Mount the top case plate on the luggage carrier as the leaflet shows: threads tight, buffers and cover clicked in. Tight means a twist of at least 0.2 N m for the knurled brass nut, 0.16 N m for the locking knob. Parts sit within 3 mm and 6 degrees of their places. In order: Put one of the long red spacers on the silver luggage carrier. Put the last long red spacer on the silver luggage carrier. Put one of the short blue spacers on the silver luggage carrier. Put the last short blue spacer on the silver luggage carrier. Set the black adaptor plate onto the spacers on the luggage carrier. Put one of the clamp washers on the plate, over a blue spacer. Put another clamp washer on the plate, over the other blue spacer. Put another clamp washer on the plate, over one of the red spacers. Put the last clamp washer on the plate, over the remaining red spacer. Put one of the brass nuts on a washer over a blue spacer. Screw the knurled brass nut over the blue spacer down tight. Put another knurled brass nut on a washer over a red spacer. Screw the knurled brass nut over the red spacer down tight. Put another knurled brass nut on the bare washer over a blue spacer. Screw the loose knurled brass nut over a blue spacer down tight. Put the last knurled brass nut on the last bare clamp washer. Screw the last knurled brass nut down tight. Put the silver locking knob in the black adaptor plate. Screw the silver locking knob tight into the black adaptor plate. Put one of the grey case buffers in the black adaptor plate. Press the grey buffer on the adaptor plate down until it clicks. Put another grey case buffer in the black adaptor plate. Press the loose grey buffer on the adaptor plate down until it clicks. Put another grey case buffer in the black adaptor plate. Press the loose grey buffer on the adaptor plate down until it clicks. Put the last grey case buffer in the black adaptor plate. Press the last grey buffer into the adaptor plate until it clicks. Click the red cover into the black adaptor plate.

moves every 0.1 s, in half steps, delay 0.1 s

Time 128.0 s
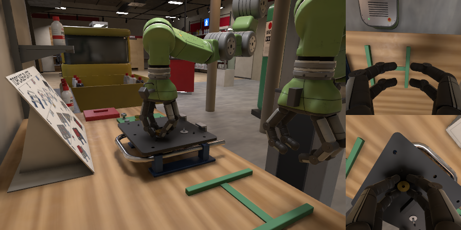C516 R492553399500600500407500536013t518486647i518515647m482515647r482486647e543494457 L561547347500600500547500412024t518520631i518480631m482480631r482520630e613509399

hold
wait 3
R500498504
hold
hold
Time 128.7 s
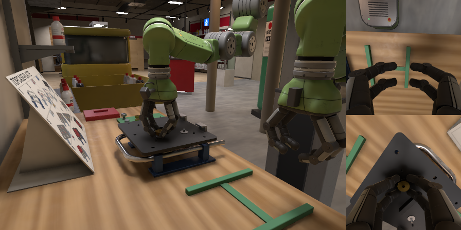C516 R492553399500600500407500536013t518486647i518515647m482515647r482486647e543494457 L561547347500600500547500412024t518520631i518480631m482480631r482520630e613509399

hold
R502498502500502500500t500506500i500495500m500494500r500506500
R502498502500506500500
R502500502498510500500t500506500i500494500m500494500r500506500
R502500502498520500500t500506499i500494499m500493499r500506499
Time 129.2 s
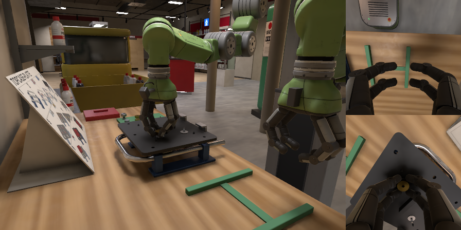C516 R492553399500600500408500539004t518490647i518511647m482510647r482490647e543494457 L561547347500600500547500412024t518520631i518480631m482480631r482520630e613509399

R502498504500558500500t500501499i500494499r500505499
R502498504500596500500t500504498i500496498m500495498r500505498
R500498502500618500500t500509496i500489495m500488494r500511495e498494500 Le498502498
R502498504500622500500t500515493i500483491m500481490r500518490
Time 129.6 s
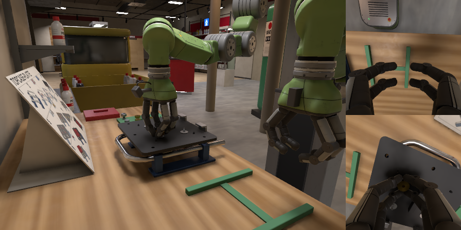C516 R492554399500600500437500578000t518492647i518506646m482507647r482494647e543495457 L561547347500600500547500412024t518520631i518480631m482480631r482520630e613509399

R502498504500622502500t500514493i500482490m500480489r500519489
R502498502500622502500i500485492m500483491r500517491
R502496502500624500500
R502496502500622500500
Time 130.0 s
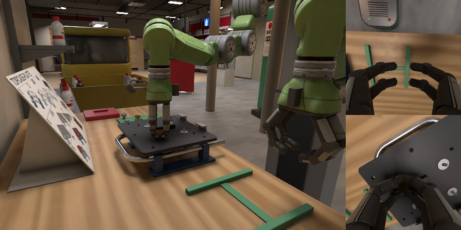C516 R492554399500600500520500598000t519496645i518503644m482503645r482497645e543498457 L561547347500600500547500412024t518520631i518480631m482480631r482520630e613509399

R500498502500622500500r500516491
R500498502500622500500t499512494
R502496504500624500500
R502498504500622500500
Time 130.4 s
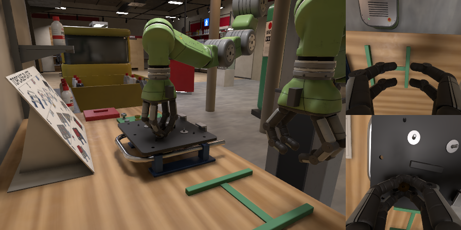C516 R492554399500600500583500556000t519496645i518503645m482504646r482498645e543500457 L561547347500600500547500412024t518520631i518480631m482480631r482520630e613509399

R500498504500622500500
R502496504500622500500
R502498504500622500500
R502498504500622500500
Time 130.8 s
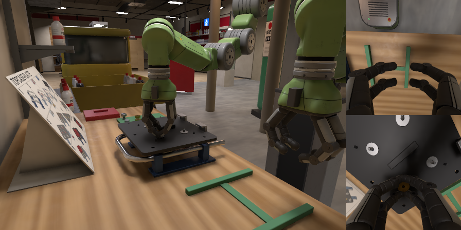C516 R492554399500600500596500471000t519496645i518503645m482504646r482498645e543503456 L561547347500600500547500412024t518520631i518480631m482480631r482520630e613509399

R502498504500622500500
R502498502500622500500
R502498502498622500500
R502496504498624500500m500482490
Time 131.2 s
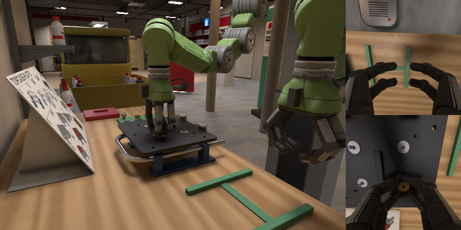C516 R492554399500600500528500404000t519496646i518503645m482504646r482498645e542506456 L561547347500600500547500412024t518520631i518480631m482480631r482520630e613509399

R502498504500624500500
R502498502500622500500
R502498502500622500500
R502498502500622500500
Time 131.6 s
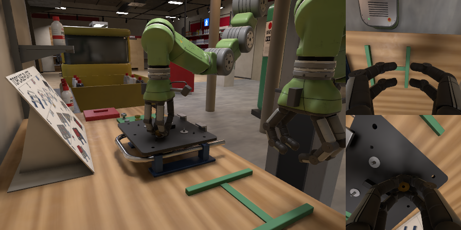C516 R492554399500600500443500418000t519497645i518503645m482504646r482498645e542508456 L561547347500600500547500412024t518520631i518480631m482480631r482520630e613509399

R502496502500622500500
R502498504500614500500
R502496504498574500500
hold
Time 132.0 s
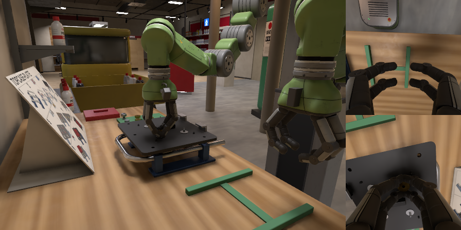C516 R492554399500600500401500487000t519496645i518503645m482504646r482498645e542509456 L561547347500600500547500412024t518520631i518480631m482480631r482520630e613509399

R502498504500504500500
Rt500509495i500487493m500484492r500513493
Rt500508496i500489494m500487493r500511494
Ri500489495r500511495
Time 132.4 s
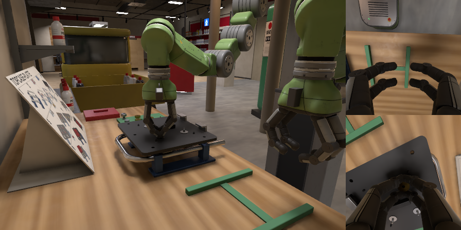C516 R492554399500600500400500492000t519497645i518503645m482504646r482498645e542509456 L561547347500600500547500412024t518520631i518480631m482480631r482520630e613509399

R502496502500498500500t499503498i500494497m500492496r500506497
R502496502500494500500t499495500i500503500m500502499r500496500
R502498502500492500500t499489501i500510501m500509501r500489501
R502496504498484500500t499488502i500511502m500511502r500487502
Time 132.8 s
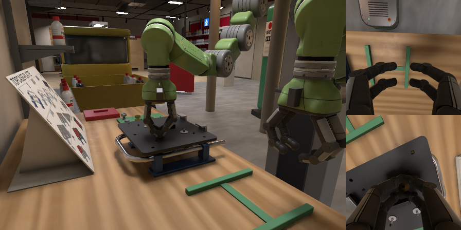C516 R492554399500600500401500490000t519496645i518504645m482504645r482497645e542509455 L561547347500600500547500412024t518520631i518480631m482480631r482520630e613509399

R502496504498444502500t499490502i500512503m500511502r500487503
R502498502500404502500t500497501i500509502m500508501
R502500502502382500500i500503500m500502500r500498500
R500498502500378500500t500502500i500499500m500499500r500502500
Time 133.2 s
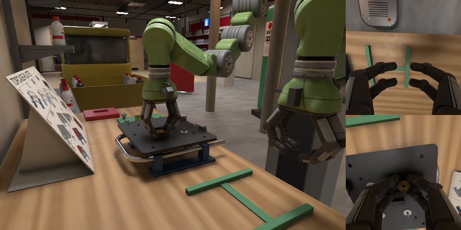C516 R492553399499600500417499444017t518484647i518517647m482516647r482483647e542508456 L561547347500600500547500412024t518520631i518480631m482480631r482520630e613509399

R500500502500376500500
R502498502500378500500i500498500m500498500
R502498504500378500500
R502498504500378500500
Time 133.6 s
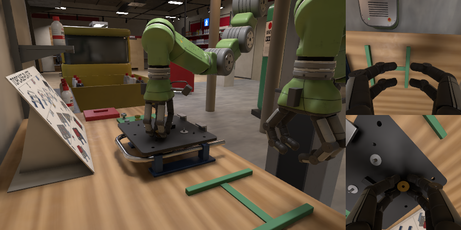C516 R492553399500600500491500400013t518486647i518515647m482515647r482486647e542507456 L561547347500600500547500412024t518520631i518480631m482480631r482520630e613509399

R502498502500378500500
R502498502500378500500
R502500502500378500500
R500498502500378500500
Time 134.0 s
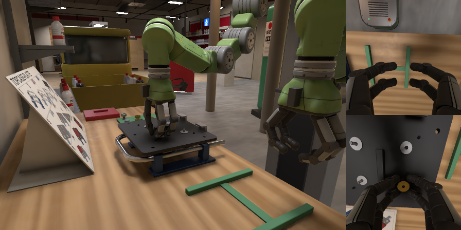C516 R492554399500600500564500423013t518486647i518515647m482514647r482486647e543506456 L561547347500600500547500412024t518520631i518480631m482480631r482520630e613509399

R500498502500376502500
R502498504500376502500
R502498504500378500500
R502498502500378500500
